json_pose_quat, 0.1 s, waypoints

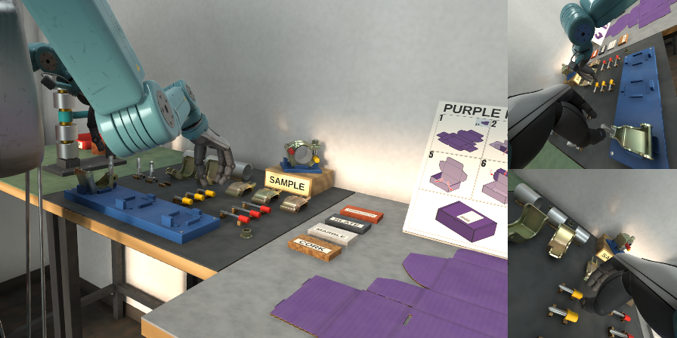R 539 -123 49, 3 0 -100, 97 -24 3, 25, tips 15 27 124, 21 67 125, 4 67 125. L 399 69 119, 0 -3 -100, -71 70 -2, 13, tips 15 -27 124, 15 -67 125, 7 -43 74. Base. Camera -207 -750 335, 80 55 -25, 58 -82 6
{"right": {"position": [0.539, -0.123, 0.049], "rotation": [0.009, 0.789, 0.614, 0.013], "gripper": 0.025, "thumb": [0.015, 0.027, 0.124], "index": [0.021, 0.067, 0.125], "middle": [0.004, 0.067, 0.125]}, "left": {"position": [0.399, 0.069, 0.119], "rotation": [0.003, 0.386, -0.922, 0.012], "gripper": 0.013, "thumb": [0.015, -0.027, 0.124], "index": [0.015, -0.067, 0.125], "middle": [0.007, -0.043, 0.074]}, "base": [0.000, 0.000, 0.000]}

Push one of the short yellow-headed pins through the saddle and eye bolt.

{"right": {"position": [0.539, -0.123, 0.047], "rotation": [0.010, 0.789, 0.614, 0.014], "index": [0.021, 0.066, 0.126], "middle": [0.004, 0.067, 0.126]}, "left": {"gripper": 0.015, "thumb": [0.023, -0.028, 0.124], "index": [0.015, -0.074, 0.126], "middle": [0.006, -0.043, 0.077]}}
